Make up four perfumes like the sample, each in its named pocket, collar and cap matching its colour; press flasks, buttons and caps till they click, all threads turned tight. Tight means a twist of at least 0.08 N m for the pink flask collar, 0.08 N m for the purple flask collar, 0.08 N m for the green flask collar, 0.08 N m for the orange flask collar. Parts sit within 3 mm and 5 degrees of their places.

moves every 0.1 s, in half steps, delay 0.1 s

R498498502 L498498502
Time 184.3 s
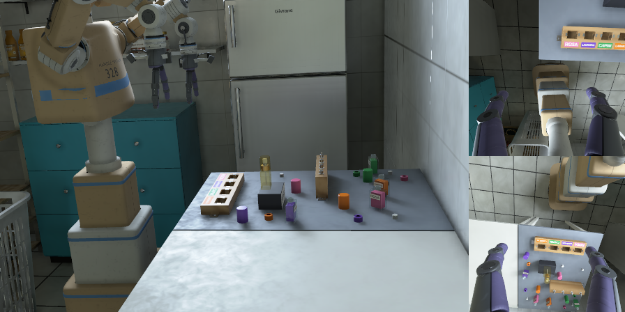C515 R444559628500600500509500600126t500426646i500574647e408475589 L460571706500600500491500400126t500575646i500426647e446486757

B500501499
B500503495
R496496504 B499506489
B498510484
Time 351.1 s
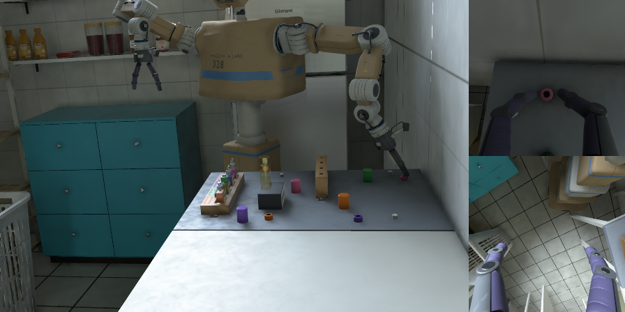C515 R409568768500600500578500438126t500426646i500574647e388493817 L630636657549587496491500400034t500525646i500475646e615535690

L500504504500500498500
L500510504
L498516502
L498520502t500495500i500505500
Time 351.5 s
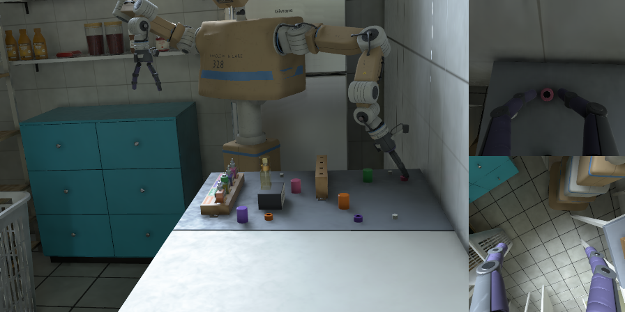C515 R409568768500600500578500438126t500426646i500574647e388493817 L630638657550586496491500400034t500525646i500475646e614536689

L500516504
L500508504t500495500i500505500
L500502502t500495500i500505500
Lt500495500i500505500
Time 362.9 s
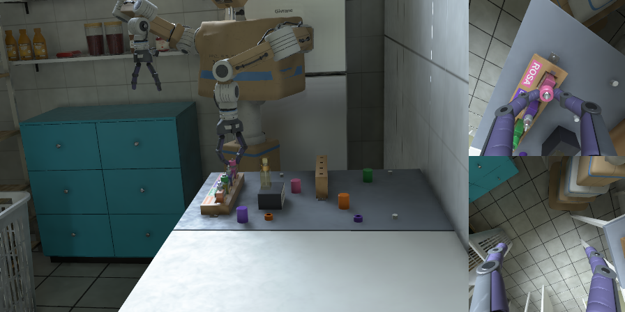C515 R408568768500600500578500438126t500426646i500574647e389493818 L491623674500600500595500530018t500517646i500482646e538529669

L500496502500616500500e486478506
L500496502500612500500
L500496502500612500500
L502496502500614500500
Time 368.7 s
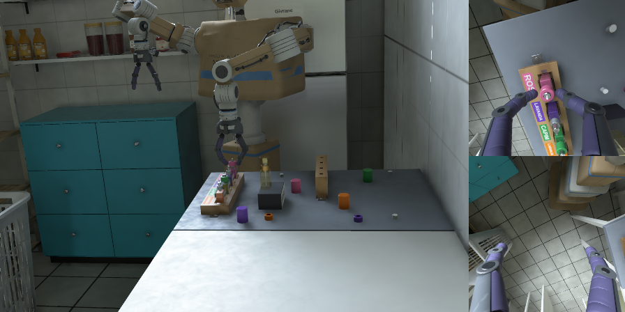C515 R408568768500600500578500438126t500426646i500574647e389492818 L491624674500600500597500476029t500523646i500477646e538530669

L502498502500384500500
L502496502500384500500e498508500
L504498502500386500500
L502498502500390502500
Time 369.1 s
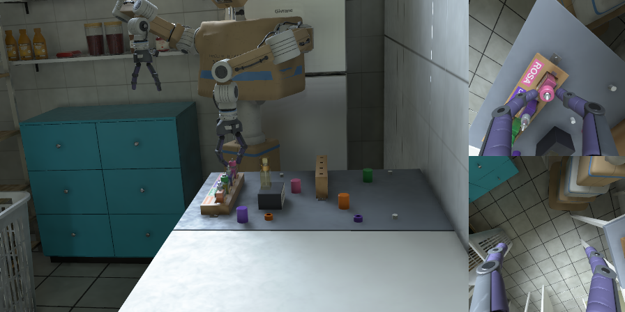C515 R408568768500600500578500438126t500426646i500574647e389493818 L490624674501600500583499556029t500523646i500477646e538531669

L502498500500414502500
L502498500500446500500t500495500i500505500e500504502
L502496502500474500500
L502496504500494500500t500495500
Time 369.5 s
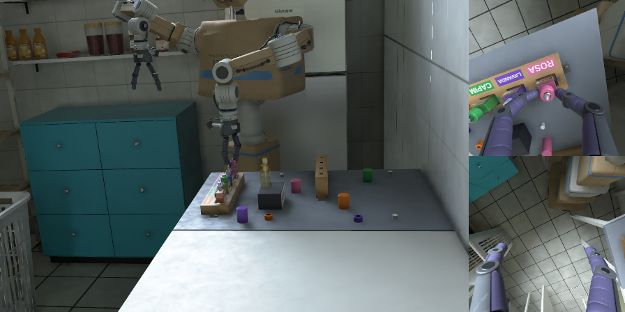C515 R408568768500600500578500438126t500426646i500574647e389492818 L490624674500600500543500590025t500521646i500479646e539534669

Lt500500499i500505500
L502498500500506500500t500497499i500505499
L502498500500518500500t500492497i500512496
L502498502500534500500t500486495i500517492
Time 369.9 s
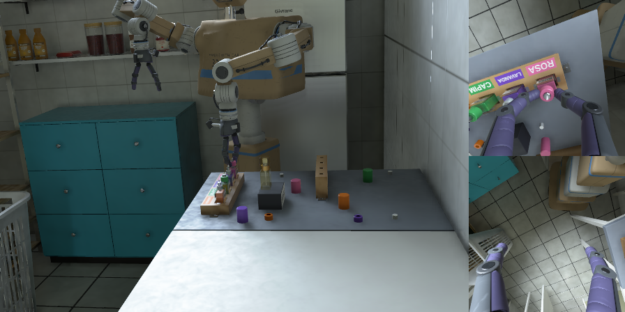C515 R408568768500600500578500438126t500426646i500574647e388492817 L490624674500600500545500589021t500519646i500482647e539534669

L502498502498566500500t500486495i500518492
L502498502500596500500t500486495
L502496502500612500500e492480502
L502496502500614500500i500518493
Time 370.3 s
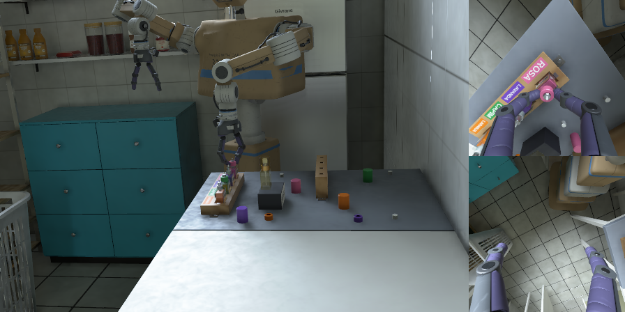C515 R408568768500600500578500438126t500426646i500574647e388492817 L491624674500600500584500554018t500517646i500483646e539532669

L502496502500614500500
L502498500500614500500e490482504
L502498502500616500500
L500496502500616500500
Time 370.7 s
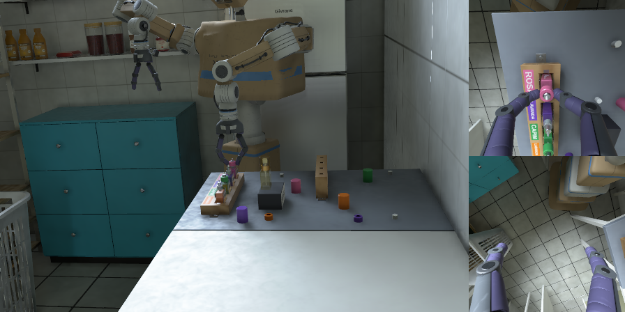C515 R408568768500600500578500438126t500426646i500574647e389493818 L491624674500600500597500475018t500517646i500483646e537528670

L500498502500616500500e486476506
L500498502500614500500
L500498502500614500500
L502496502500616500500
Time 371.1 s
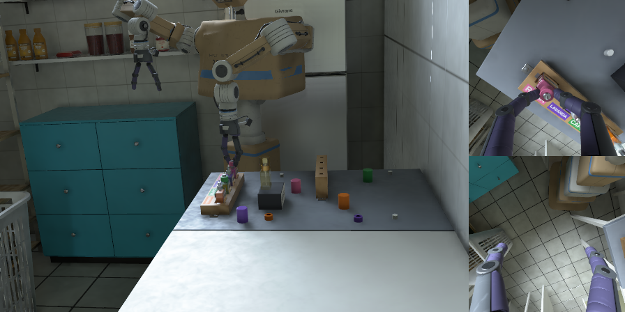C515 R408568768500600500578500438126t500426646i500574647e389492817 L491624674500600500547500412018t500517646i500483646e535523671

L502496502500616500500
L500498502500612500500e496494502
L500498502500612500500e498506500
L502496502500614500500
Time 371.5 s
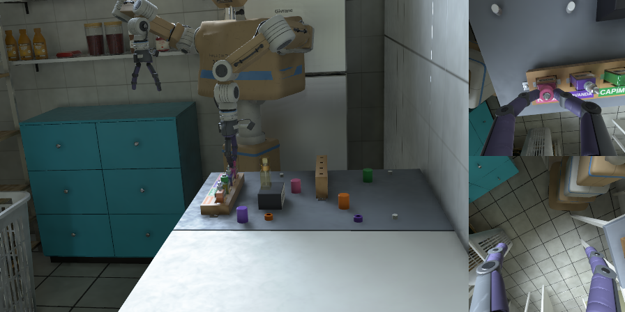C515 R408568768500600500578500438126t500426646i500574647e389492818 L491624674500600500465500406018t500517646i500483646e534521671

L502498502500614500500e498504500
L502498502500616500500
L502498502500616500500e502506498
L502498502500616500500
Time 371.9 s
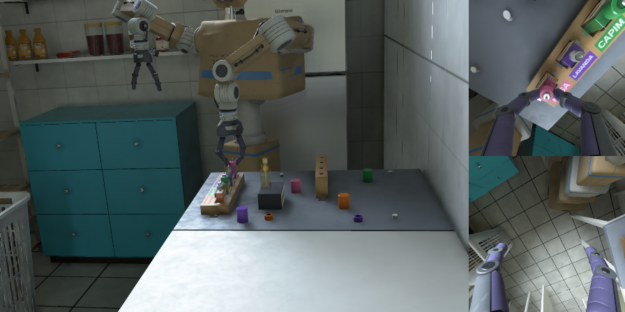C515 R408568768500600500578500438126t500426646i500574647e389492818 L491624674500600500408500462018t500517646i500483646e534521671

L502498502500616500500e496504502
L502496502500614500500
L502496502500616500500e498506500
L502498502500614500500
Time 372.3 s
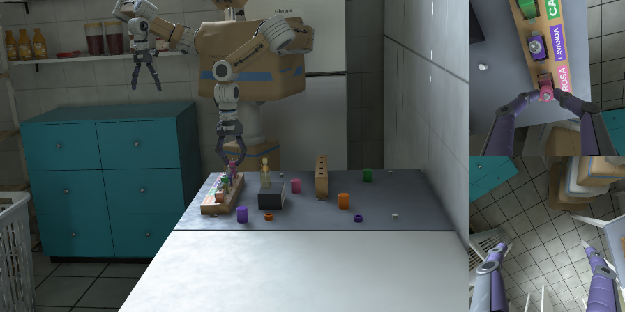C515 R408568768500600500578500438126t500426646i500574647e389493818 L490624674500600500410500543018t500517646i500483646e534521671

L502498502500612500500e498504500
L502498502500616500500
L502498502500614500500
L502498502500608500500
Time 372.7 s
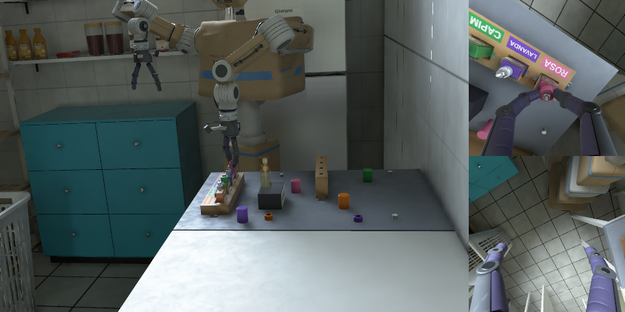C515 R408568768500600500578500438126t500426646i500574647e389493818 L490624674500600500471500596018t500517646i500483646e534521672

L502498502500580500500
L502496500500552500500
L502496500500524500500
hold
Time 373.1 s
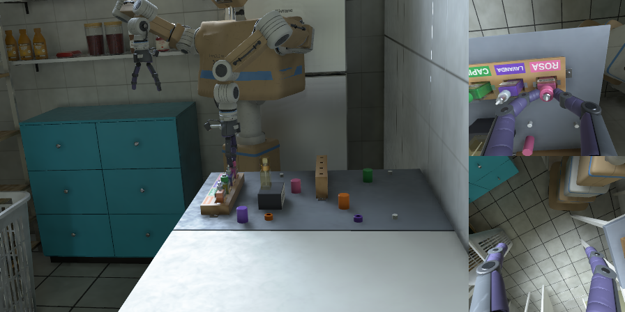C515 R408568768500600500578500438126t500426646i500574647e389493818 L490624674500600500523500597018t500517646i500483646e532518673

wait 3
Lt500489496i500516494
Lt500494498i500510496
Lt500495498i500508497
hold
hold
Lt500497499i500504499
L502498500500496500500t500499500i500500501
L502498500500484500500t500502500i500498500
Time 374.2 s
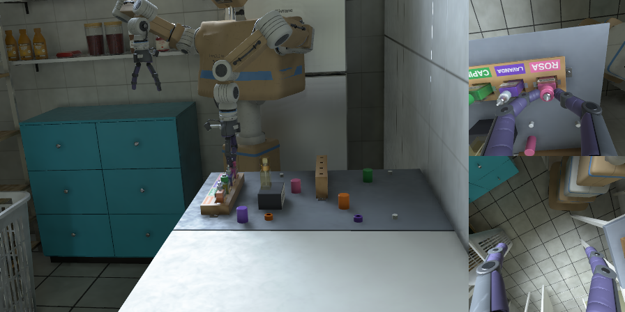C515 R408568768500600500578500438126t500426646i500574647e389493818 L490624674500600500523500597019t500518646i500482646e532517673

L502498500500468502500t500504500i500496500
L502498500500436502500
L502498502500406500500
L502496502500390500500t500501500
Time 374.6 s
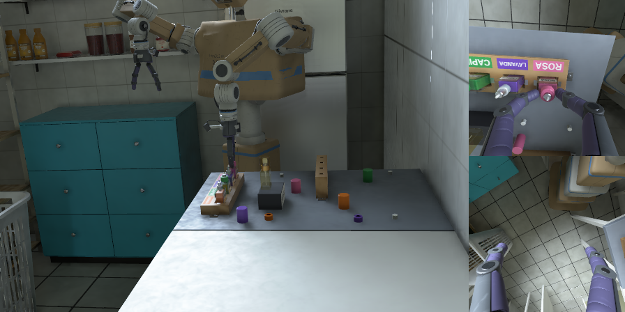C515 R408568768500600500578500438126t500426646i500574647e389493818 L490624674500600500498500600026t500522646i500479647e533519672

L504498502500388500500i500499500
L502498502500386500500
L502498502500386500500
L502498502500386500500
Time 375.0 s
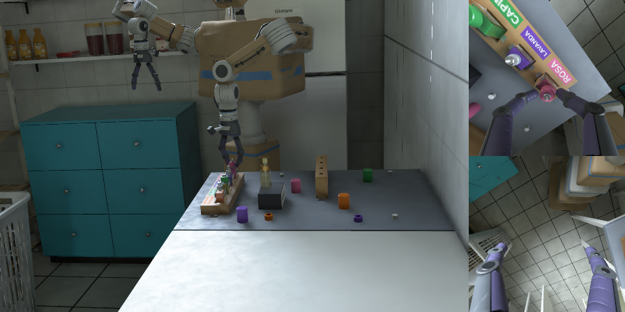C515 R408568768500600500578500438126t500426646i500574647e389493818 L490624674500600500427500568029t500523646i500478647e536524670

L502498502500388500500
L502498502500386500500e502516498
L502496502500388500500
L502496500500388500500
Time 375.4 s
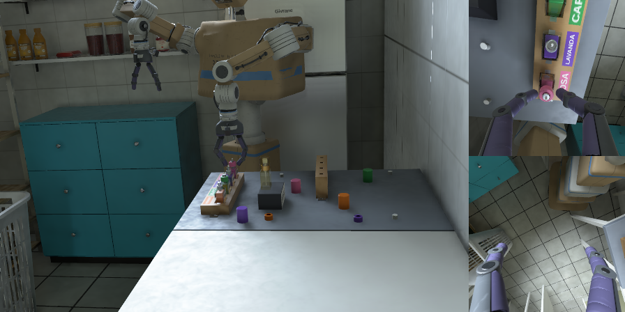C515 R408568768500600500578500438126t500426646i500574647e389492818 L490624674500600500400500492029t500523646i500478647e537528670

L502498502500386500500
L502498502500386500500e498508500
L502498502500388500500
L502498502500390500500e494504500
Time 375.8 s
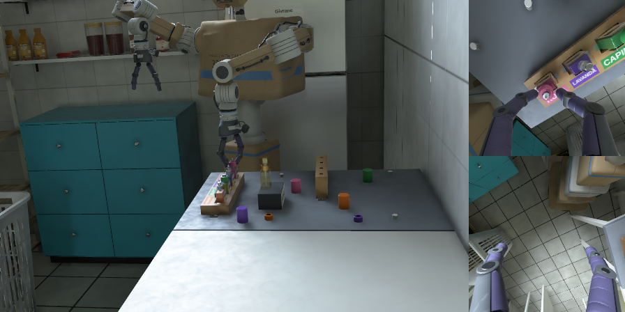C515 R408568768500600500578500438126t500426646i500574647e389493818 L490624674500600500439500421029t500523646i500478647e538531669

L502498500500386498500e492496504
L502496500500386500500e496496502
L502498502500386500500e496496502
L502498502500386500500
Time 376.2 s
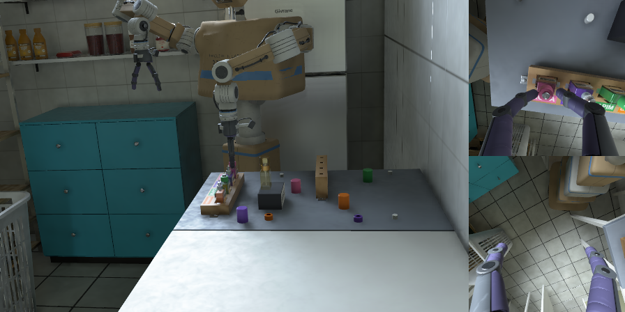C515 R408568768500600500578500438126t500426646i500574647e389492818 L490624673500600500514500401029t500523646i500478647e538531669

L502496502500386500500e494500500
L502498502500388500500
L502498502500388500500e496498502
L502498500500386500500e498500502
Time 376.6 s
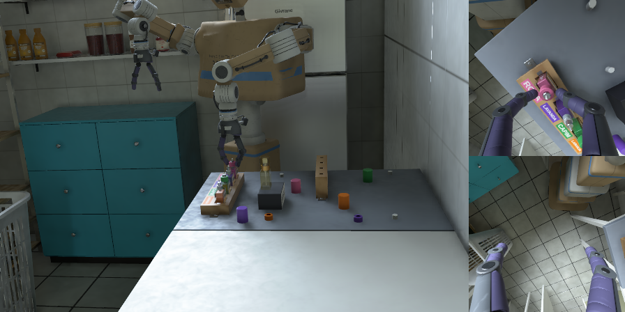C515 R408568768500600500578500438126t500426646i500574647e389493818 L490624674500600500582500443029t500523646i500478647e538531669

L502496502500388500500e500500502
L502498502500386500500e498500502
L504498502500388500500
L504498502500386500500
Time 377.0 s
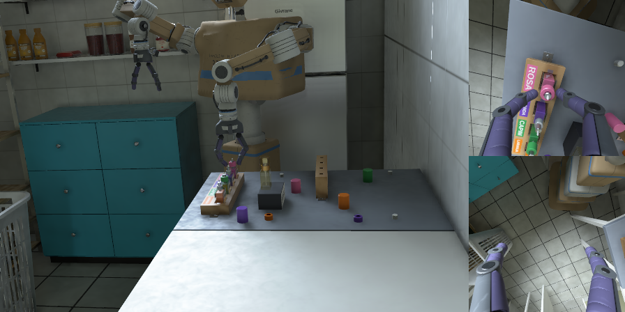C515 R408568768500600500578500438126t500426646i500574647e389492818 L490624674500600500598500521029t500523646i500478647e538531669

L502498502500390500500e500512500
L502498500498418500500
L502496500498450500500t500494500i500505500
L502496502500478502500
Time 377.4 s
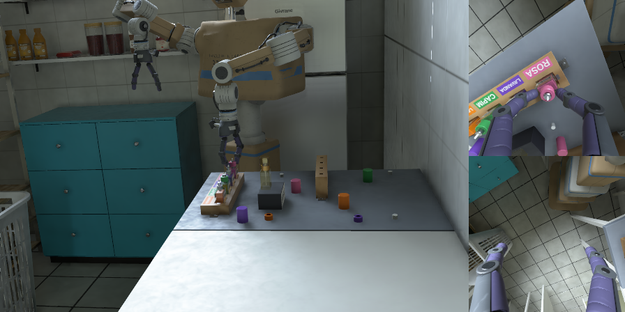C515 R408568768500600500578500438126t500426646i500574647e389493818 L490624674501600500558500581029t500523646i500478647e538533669

L502498502500496502500t500494500i500505500
Lt500500499i500505500
L502498502500508500500t500496499i500504499
L502498500500532500500t500491497i500511496
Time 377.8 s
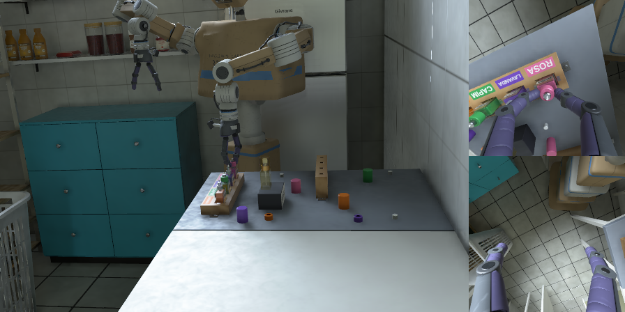C515 R408568768500600500578500438126t500426646i500574647e389493818 L491624674500600500550500586021t500519647i500482647e539533669

L502498502500558500500t500486495i500517493
L502498502500586500500t500485494i500519492
L502498502500604500500t500486495i500517493
L500496500500614500500t500486495i500519492e488482502
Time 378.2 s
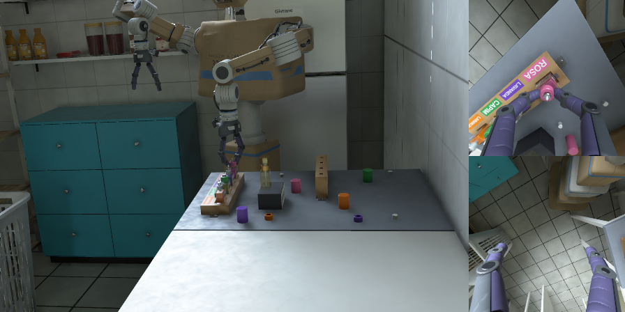C515 R408568768500600500578500438126t500426646i500574647e389493818 L491624674500600500579500561018t500518646i500483647e539532669

L500496500500616500500
L502498502500618500500
L502498502500614500500e488476504
L502496502500616500500
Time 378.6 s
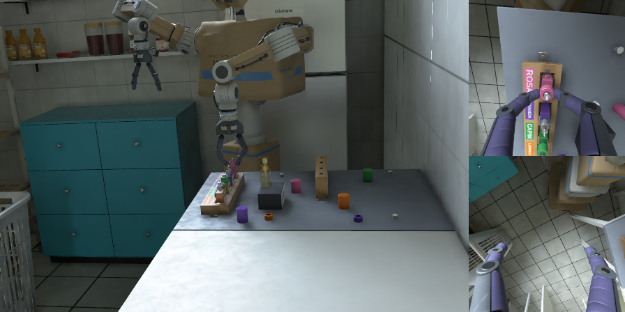C515 R408568768500600500578500438126t500426646i500574647e389493818 L491624674500600500599500484018t500518646i500483646e538529669

L502496500500614500500
L502498500500616500500
L502498502500614500500
L502496502500616500500e486476508
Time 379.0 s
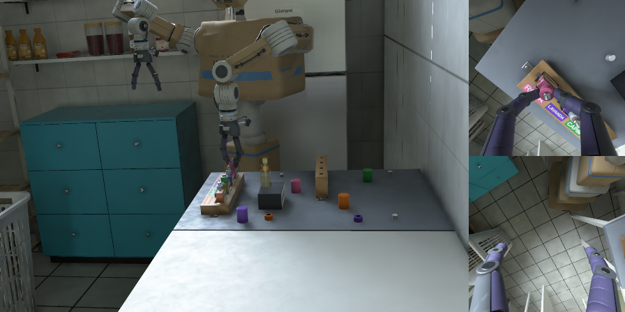C515 R408568768500600500578500438126t500426646i500574647e389493818 L490624674500600500554500416018t500517646i500483646e536524670

L502496500500616500500e492488504
L502496500500616500500
L502498500500614502500e496502502
L502498502500614502500
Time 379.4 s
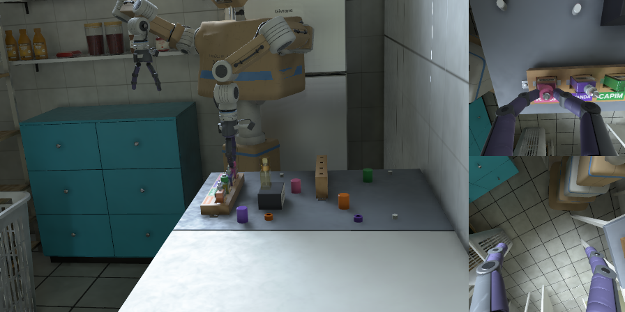C515 R408568768500600500578500438126t500426646i500574647e389492818 L490624674500600500473500404018t500517646i500483647e534521671

L502496502500616500500e498506500
L502496500498614500500
L502498500500614500500e498502500
L502498500500616500500
